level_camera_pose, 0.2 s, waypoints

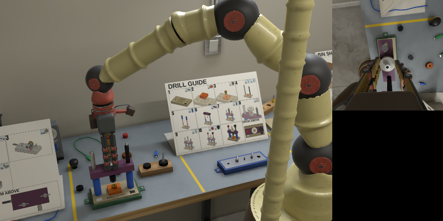R -199 613 894, 0 100 0, -26 0 97, 43. Base. Camera 765, -1 44 90, 100 3 0
R450653473500600500474500597043 B500500500

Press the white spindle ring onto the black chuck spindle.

R450652473501600500474500597056
